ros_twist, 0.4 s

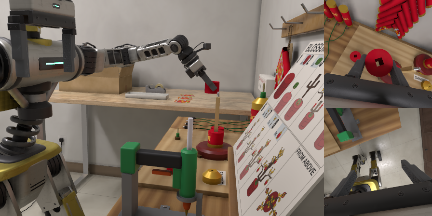R 275 -220 353, 0 0 -100, 0 -100 0, 110. L 464 477 253, 63 19 -75, 29 -96 0, 55. Base. Camera 643 -654 392, -31 93 -20, 95 33 2

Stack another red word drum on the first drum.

right_twist: {linear: {x: 0.000, y: 0.000, z: 0.000}, angular: {x: 0.00, y: 0.00, z: 0.00}}
right_gripper: {position: 0.110}
left_twist: {linear: {x: 0.041, y: -0.066, z: 0.072}, angular: {x: -0.02, y: -0.01, z: 0.73}}
left_gripper: {position: 0.052}
cmd_vel: {linear: {x: 0.000, y: 0.000}, angular: {z: 0.000}}
